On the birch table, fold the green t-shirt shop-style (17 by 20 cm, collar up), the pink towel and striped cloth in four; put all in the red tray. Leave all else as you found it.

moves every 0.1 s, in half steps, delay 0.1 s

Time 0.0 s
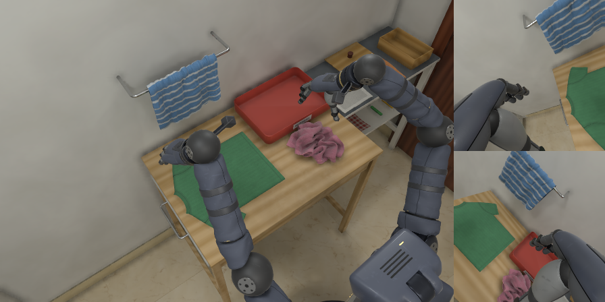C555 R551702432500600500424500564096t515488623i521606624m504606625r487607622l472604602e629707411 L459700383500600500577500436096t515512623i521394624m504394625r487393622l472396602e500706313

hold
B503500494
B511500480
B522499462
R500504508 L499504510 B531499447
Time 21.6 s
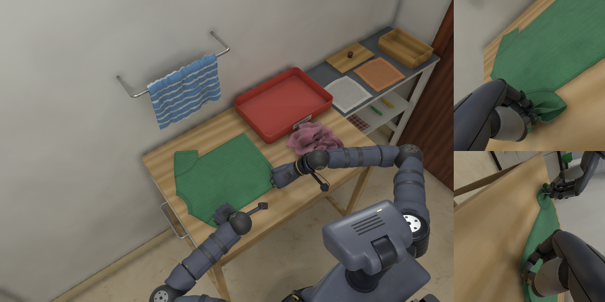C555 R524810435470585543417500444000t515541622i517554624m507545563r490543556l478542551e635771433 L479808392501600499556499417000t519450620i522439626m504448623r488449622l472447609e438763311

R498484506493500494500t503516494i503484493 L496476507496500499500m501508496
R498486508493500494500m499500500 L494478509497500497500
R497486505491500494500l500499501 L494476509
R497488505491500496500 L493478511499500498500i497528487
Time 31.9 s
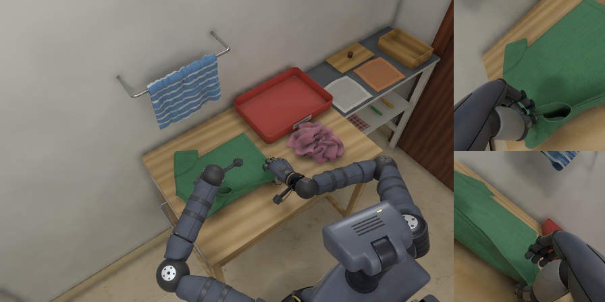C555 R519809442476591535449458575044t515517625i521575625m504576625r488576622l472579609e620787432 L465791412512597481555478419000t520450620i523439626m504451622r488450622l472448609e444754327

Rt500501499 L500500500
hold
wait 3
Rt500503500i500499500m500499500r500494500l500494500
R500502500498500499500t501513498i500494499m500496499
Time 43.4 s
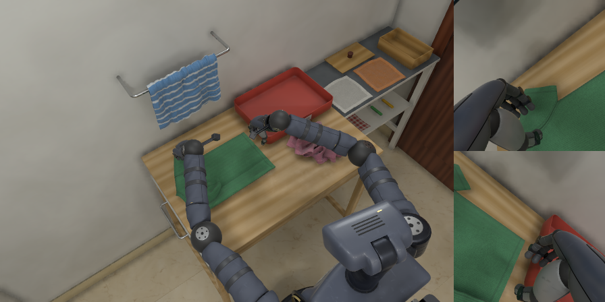C555 R508792475500600500444500583044t515517624i521577625m504577625r488576622l472579610e596768436 L439797455500600500556500417032t515477624i521429626m504429626r488429622l472427609e465756355

B506500500
B519500500
B535500499
B544500496
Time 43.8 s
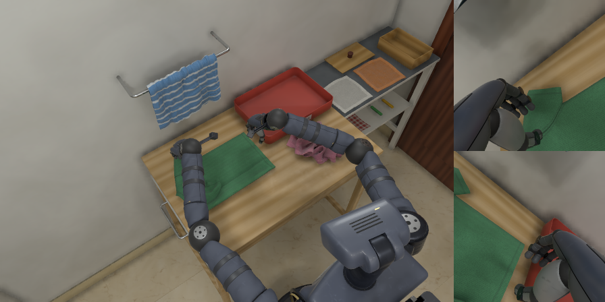C555 R501792482499600500443499582044t515517624i521577625m504577625r488576622l472579610e591768442 L432797461500600500557500418032t515477624i521429626m504429626r488429622l472427609e460756360

B543499495
B533499495
B517499497
hold
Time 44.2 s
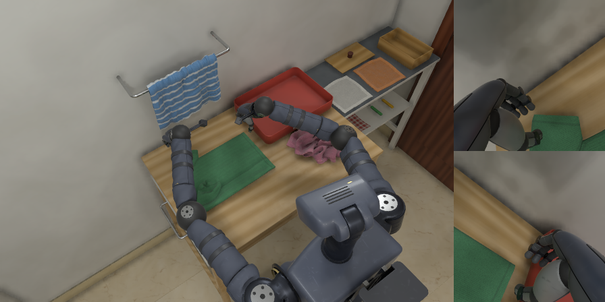C555 R494794495500600499444501583044t515517624i521577625m504577625r488576622l472579610e585768454 L426799475501600499556499417032t515477624i521429626m504429626r488429622l472427609e453756373

hold
L508488484
hold
hold
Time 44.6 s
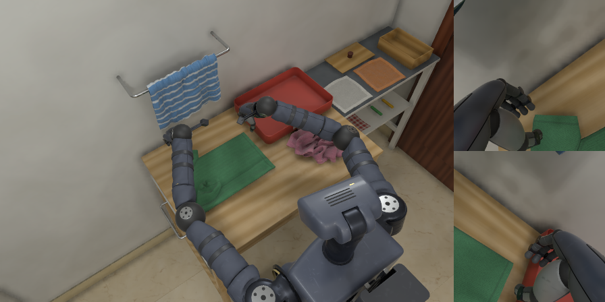C555 R497791492499600501444499583044t515517624i521577625m504577625r488576622l472579610e585768453 L428796471500600500556501417032t515477624i521429626m504429626r488429622l472427609e453756372

hold
hold
hold
hold
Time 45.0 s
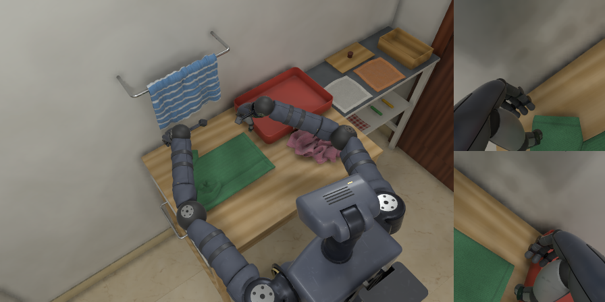C555 R495792493500600500444500583044t515517624i521577625m504577625r488576622l472579610e584768453 L427797472500600500556500417032t515477624i521429626m504429626r488429622l472427609e453756373

hold
L495508503 B500500500
L496510501
L496512501
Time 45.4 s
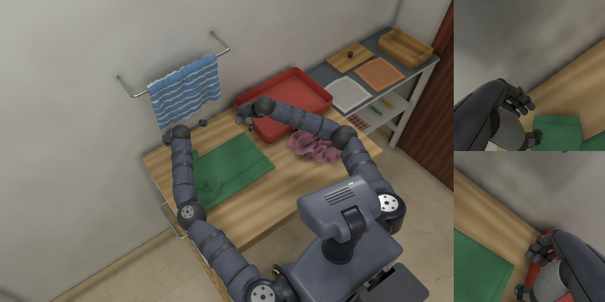C555 R495793493500600500444500583044t515517624i521577625m504577625r488576622l472579610e584768453 L427799472500600500556500417032t515477624i521429626m504429626r488429622l472427609e453757373

L493514502
L491522504
L491526502
L493528502
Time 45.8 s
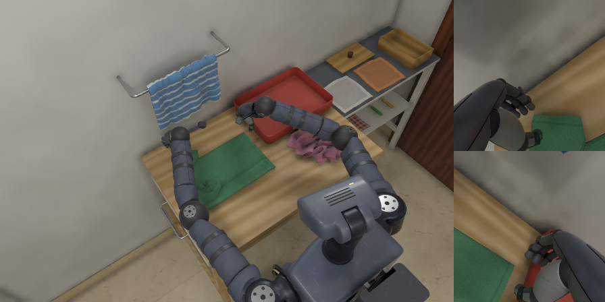C555 R495793493500600500444500583044t515517624i521577625m504577625r488576622l472579610e584768453 L425804473500600500556500417032t515477624i521429626m504429626r488429622l472427609e455759374

L496526501
L498526501
L498526499
L500524500
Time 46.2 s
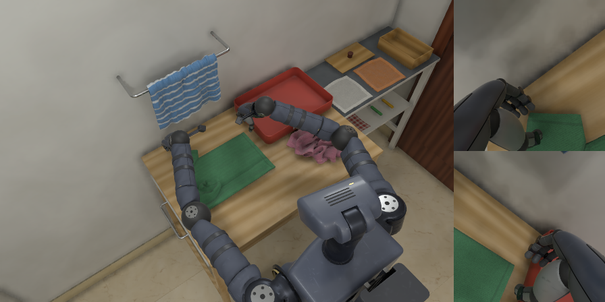C555 R495792493500600500444500583044t515517624i521577625m504577625r488576622l472579610e584768453 L424809473500600500556500417032t515477624i521429626m504429626r488429622l472427609e456762375

L498520499
L500514500
L500512500
hold
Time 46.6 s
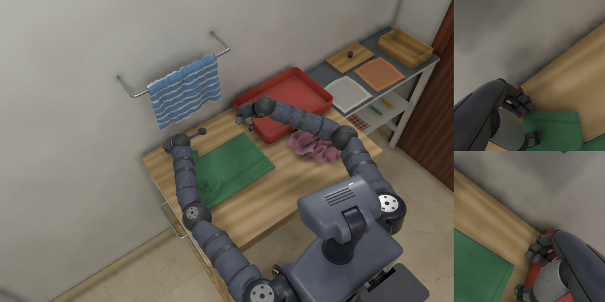C555 R495792493500600500444500583044t515517624i521577625m504577625r488576622l472579610e584768453 L424812473500600500556500417032t515477624i521429626m504430625r488429622l472427609e456763375

hold
hold
L501506496t501499500i500501500r500503500l500503500
L503506495t501491499i500505499m500502500r500506500l500506500
L503506495t502480494i500511497m500505498
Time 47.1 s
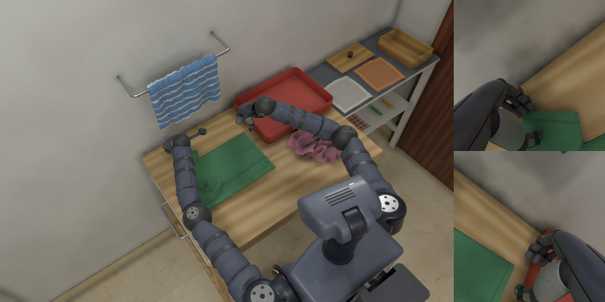C555 R495792493500600500444500583044t515517624i521577625m504577625r488576622l472579610e584768453 L424812473500600500556500417029t515475624i521431625m504430625r488432622l472430609e455763374

L503506495t503468488i500517495m500509497r500504500l501504500
L503504495t504465483i499520493m500511496r500503500l501503500
Lt503476488m500509498r500503500l500503500
L502500494t503485493i499515495m501507499r500504500l500504500
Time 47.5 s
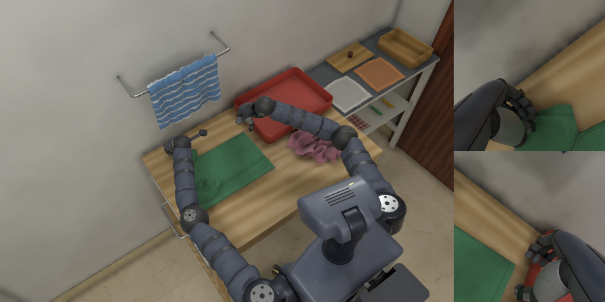C555 R495793493500600500444500583044t515517624i521577625m504577625r488576622l472579610e584768453 L425812472500600500556500417000t516449616i520442623m504440622r488436622l473434609e454764373

L503498495m501505500r500504500l500504500
L503500495t503488494i500515495m500505499r500505500l500505500
L503500495t502491496i500513496m500505499r500505500l500505500
L503500495t502494498i500511497m500504500r500504500
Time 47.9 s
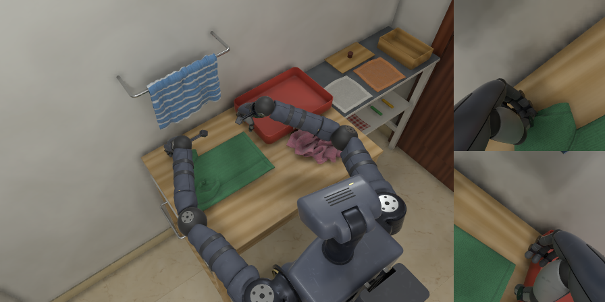C555 R495792493500600500444500583044t515517624i521577625m504577625r488576622l472579610e584768453 L426812471500600500556500417000t516449617i520443624m504443623r488441622l472440609e452764371

L503500495r500503500l500503500
Lr500503500l500502500
L503500497t502490496i500512495m500504499l500502500
L503500495t502488494i500514494m500505498
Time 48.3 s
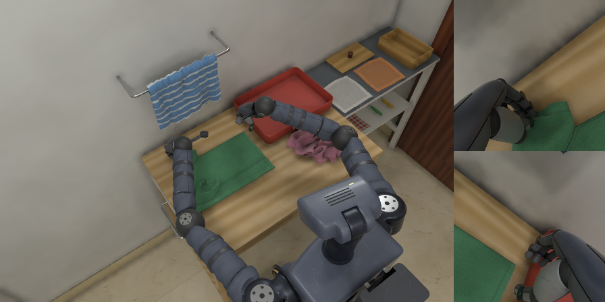C555 R495792493500600500444500583044t515517624i521577625m504577625r488576622l472579610e584768453 L426812470500600500556500417000t516449618i521444625m504445624r488446622l472444609e451764370

L503502495t503483491i499517493m500506497r500501500l500501500
L503500495t504477486i498521491m501507497r500501500l500501500
L503500497t504476485i498522490m501507497l500501500
Lt505476484r500501500l500502500
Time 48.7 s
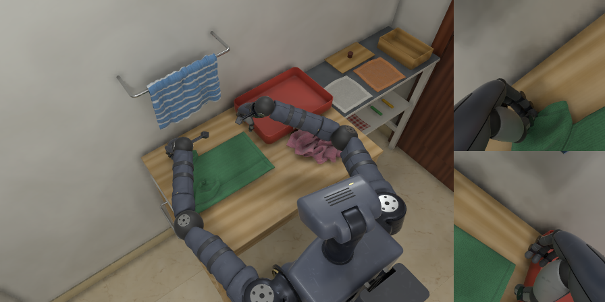C555 R495792493500600500444500583044t515517624i521577625m504577625r488576622l472579610e584768453 L427812469500600500556500417000t516448619i522444625m504447623r488447622l472445609e449765369

Lt505475484i497523489m500508497r500502500
hold
Ll501501500
Lt505474483i497523489m500508496r500502500l501502500
hold
Li497524489
L501502498i498524488
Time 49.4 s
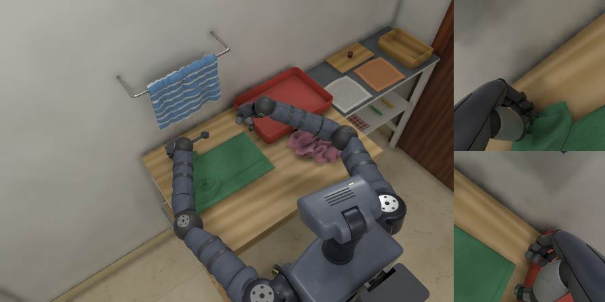C555 R495792493500600500444500583044t515517624i521577625m504577625r488576622l472579610e584768453 L427812469500600500556500417000t515448619i521445625m503449623r488451622l473448609e449765369

Lt506473482
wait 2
L499496498
L501490498502500501500
L501486498
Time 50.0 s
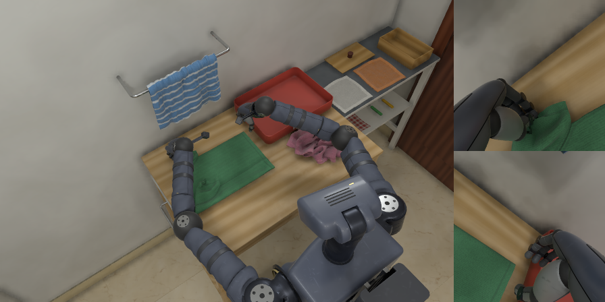C555 R495792493500600500444500583044t515517624i521577625m504577625r488576622l472579610e584768453 L427812469500600500556500417000t515448619i521445626m503449623r488451622l473449609e448765368

L501484496501500502500
L503480497501500502500
L503480497503500503500e489488487
L505480495504500501500e487486486
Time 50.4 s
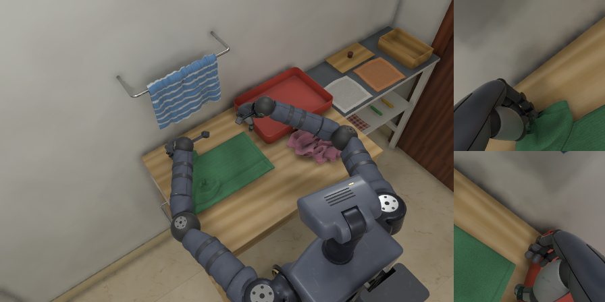C555 R495792493500600500444500583044t515517624i521577625m504577625r488576622l472579610e584768453 L428808468499600501556502417000t515448619i521445626m503449623r488451622l473449609e447763366

L504478491504500501500
L507476489503500503500
L509472490505500503500
L510472486505500503500
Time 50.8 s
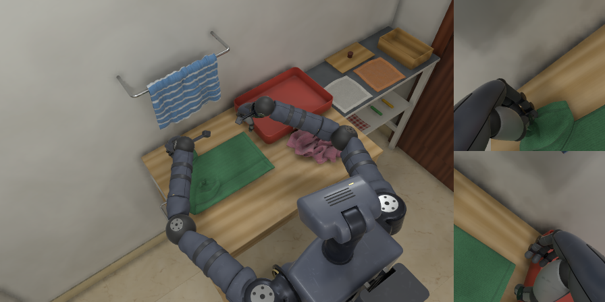C555 R495792493500600500444500583044t515517624i521577625m504577625r488576622l472579610e584768453 L429803467497600505556506417000t515448619i521445626m503449623r488451622l473449609e443761363

L511470482505500503500
L514472479505500503500
L516472477507500504500
L517476475507500504500
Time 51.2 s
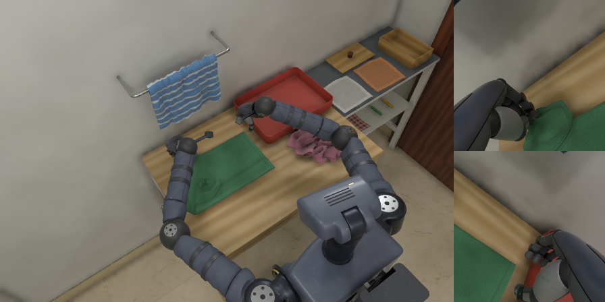C555 R495792493500600500444500583044t515517624i521577625m504577625r488576622l472579610e584768453 L432797462493599510556512418000t515448619i521445626m503449623r488451622l473449609e439759357

L517480474507500506500
L517486474505500505500
L519488476505500503500
L519490476507500504500
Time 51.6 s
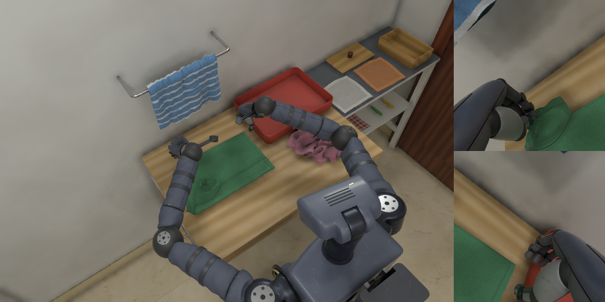C555 R495792493500600500444500583044t515517624i521577625m504577625r488576622l472579610e584768453 L435793458490599514556517419000t515448619i521445626m503449623r488451622l473449609e435759351

L517492475507500504500e485496471
L516494477505500503500
L516494479505500503500
L513498481505500503500
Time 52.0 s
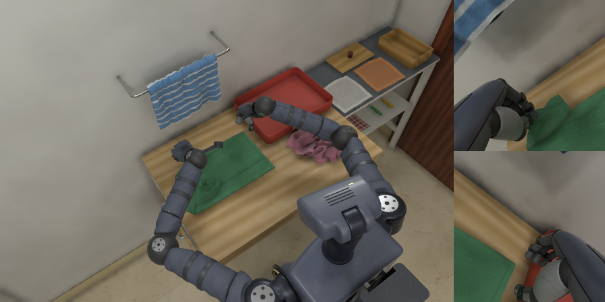C555 R495792493500600500444500583044t515517624i521577625m504577625r488576622l472579610e584768453 L439791452487597520555524420000t514448619i521445626m503449623r488451622l473449609e432759346

L511498482503500503500
L510498484503500503500
L510498484503500503500
L510498486
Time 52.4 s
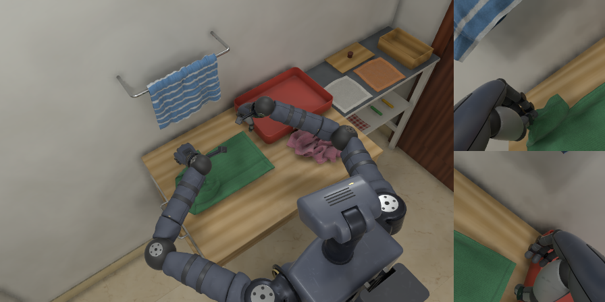C555 R495792493500600500444500583044t515517624i521577625m504577625r488576622l472579610e584768453 L440791449485596522555527421000t514448619i521445626m503449623r488451622l473449609e431759343

L509500488501500502500
L506500493
hold
hold
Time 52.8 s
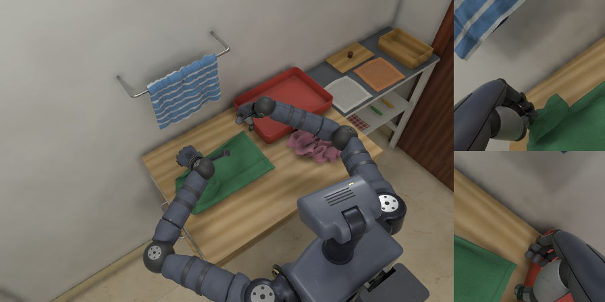C555 R495792493500600500444500583044t515517624i521577625m504577625r488576622l472579610e584768453 L442791447484596523554529421000t514448619i521445626m503449623r488451622l473449609e430760342

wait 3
R494502498498500499500
R488506497497500497500
R485510496495500497500
R485512496495500497500
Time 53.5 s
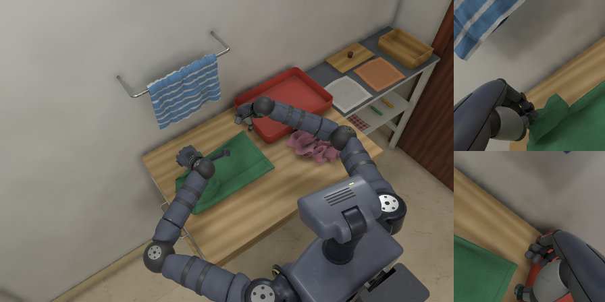C555 R494793492501600498444502583044t515517624i521577625m504577625r488576622l472579610e581768453 L442791447484596523554528421000t514448619i521445626m503449623r488451622l473449609e430760342

R483514495493500496500 L500500500502500501500
R481518495493500494500
R481522495493500494500
R483524495493500494500
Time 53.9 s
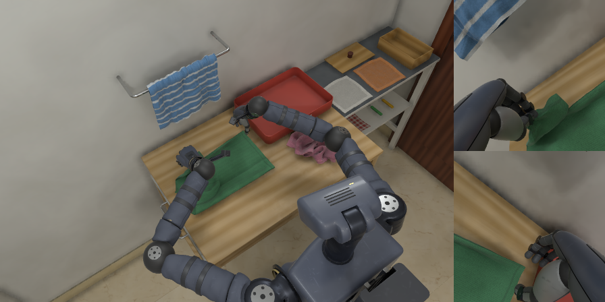C555 R490797491504600493444508582044t515517624i521577625m504577625r488576622l472579610e576768451 L442791447483596524554529421000t514448619i521445626m503449623r488451622l473449609e430760342

R488528497493500496500
R493530496495500497500
R497528497495500497500
R497526497497500497500
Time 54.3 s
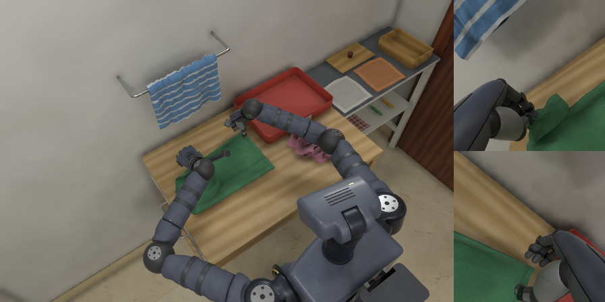C555 R488804490508599488444515582044t515517624i521577625m504577625r488576622l472579610e572770450 L442791447483596524554529421000t514448619i521445626m503449623r488451622l473449609e430760342

R497524495497500497500
R499522498
R500516500
R502514501
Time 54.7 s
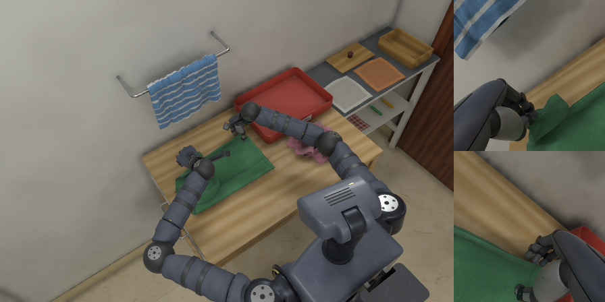C555 R487808490509599486444517581044t515517624i521577625m504577625r488576622l472579610e571771449 L442791447483596524554529421000t514448619i521445626m503449623r488451622l473449609e430760342

R502508499498500499500
hold
hold
hold
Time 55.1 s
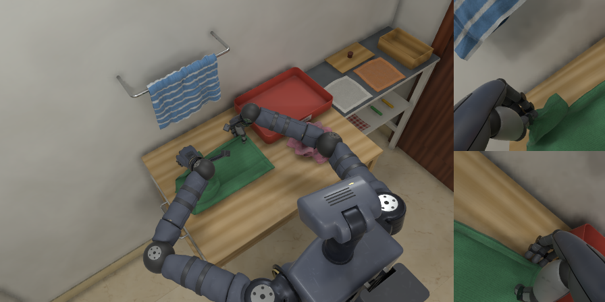C555 R488809490510598485444518581044t515517624i521577625m504577625r488576622l472579610e571772449 L442791447483596524554529421000t514448619i521445626m503449623r488451622l473449609e430760342

R495500503
R490500506
R485500509
R484500506
R485500502
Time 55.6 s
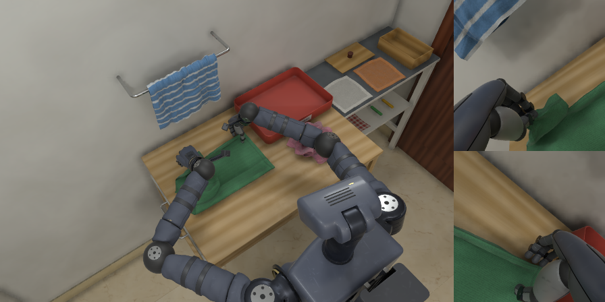C555 R485809491510598485444518581044t515517624i521577625m504577625r488576622l472579610e567771448 L442791447483596524554529421000t514448619i521445626m503449623r488451622l473449609e430760342

R484502498
R483502493
R486504490
R488502489
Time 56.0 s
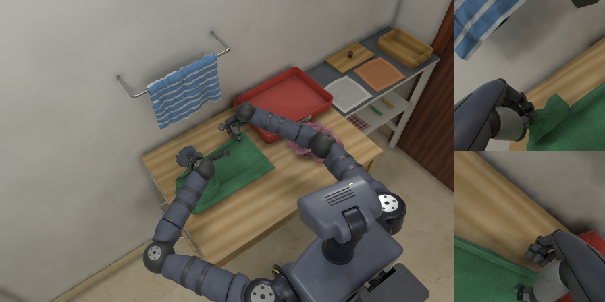C555 R482810490510598485444518581044t515517624i521577625m504577625r488576622l472579610e564770447 L442791447483596524554529421000t514448619i521445626m503449623r488451622l473449609e430760342

R490504489
hold
hold
hold
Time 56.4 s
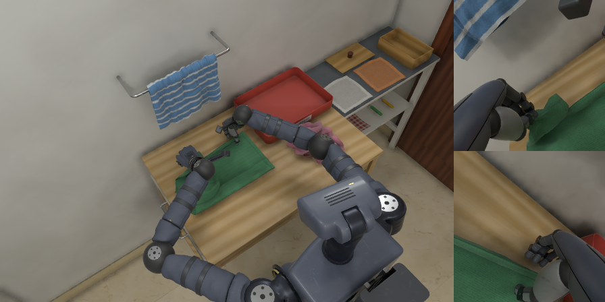C555 R480811489510598485444518581044t515517624i521577625m504577625r488576622l472579610e563771446 L442791447483596524554529421000t514448619i521445626m503449623r488451622l473449609e430760342

R503500497t500501500i500498500m500498500r500499500l500498500
R506500493t500507500i500497500m500499500r500498500l500497500
R506500493502500501500t500503500m500497500l500498500
R505500495t500510499i500495500r500497500l500497500
